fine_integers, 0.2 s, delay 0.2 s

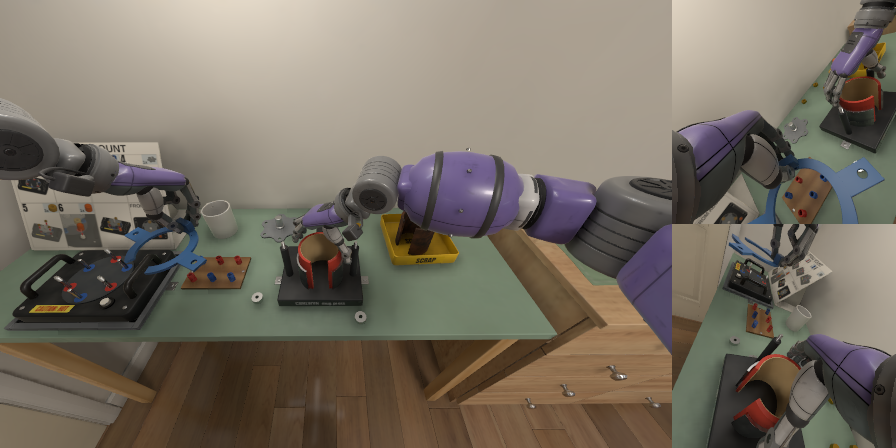R 516 33 922, 1 0 -100, 49 87 1, 96, tips 15 -20 118, 21 114 119, 4 113 121, -12 114 118. L 493 286 1022, 0 0 -100, -91 42 0, 8, tips 15 -34 124, 25 -57 125, 6 -58 125, -10 -43 55. Base. Head 0 42. Camera 175 0 1304, 74 0 -67, 0 -100 0
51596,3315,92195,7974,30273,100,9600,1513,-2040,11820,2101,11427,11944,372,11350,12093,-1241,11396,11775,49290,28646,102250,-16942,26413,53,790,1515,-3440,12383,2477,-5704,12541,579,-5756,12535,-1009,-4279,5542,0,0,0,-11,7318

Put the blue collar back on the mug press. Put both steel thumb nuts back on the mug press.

51320,2814,97146,8105,30226,113,9570,1513,-1940,11820,2084,11330,11943,375,11366,12078,-1233,11451,11795,49397,28345,102250,-16943,26416,64,0,1685,-5161,11777,2199,-4812,12194,542,-4978,12165,-1006,-4242,5562,-19,12,0,-20,7318
